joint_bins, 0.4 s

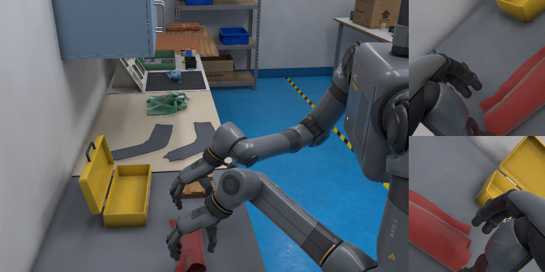R joints 16 26 -44 110 6 -72 42, 527 -57 828, 0 0 -100, 97 23 0, 64, tips 17 6 123, 27 86 125, 6 87 125, -16 87 121. L joints 0 20 -35 117 -9 -80 47, 491 132 827, -1 -1 -100, -99 -12 1, 63, tips 17 -7 123, 27 -87 125, 6 -87 124, -16 -87 121. Torso joints 666. Base. Camera 351 889 1495, 13 -89 -43, -99 -14 -1

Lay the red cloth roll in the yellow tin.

129 127 127 126 127 126 129 189 128 124 128 129 132 128 128 132 128 128 132 128 127 128 127 127 127 130 129 168 128 128 128 128 128 128 128 128 128 128 128 128 128 128 128 128
